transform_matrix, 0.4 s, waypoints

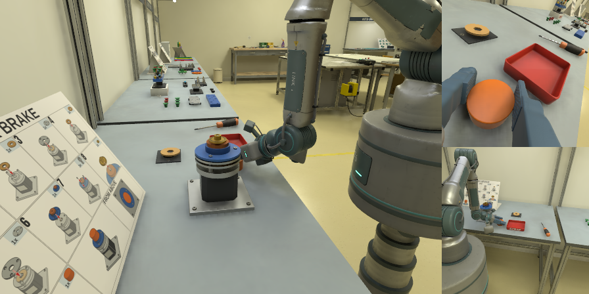R 540 42 23, 65 -57 -50, -65 -76 3, 62. Base. Camera 437 813 376, 18 -91 -38, -98 -19 0
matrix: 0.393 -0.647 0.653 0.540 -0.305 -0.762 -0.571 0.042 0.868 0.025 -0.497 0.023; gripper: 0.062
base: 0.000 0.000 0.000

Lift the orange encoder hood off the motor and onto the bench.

matrix: 0.396 -0.649 0.649 0.540 -0.303 -0.760 -0.575 0.042 0.867 0.031 -0.497 0.023; gripper: 0.076
base: 0.000 0.000 -0.001
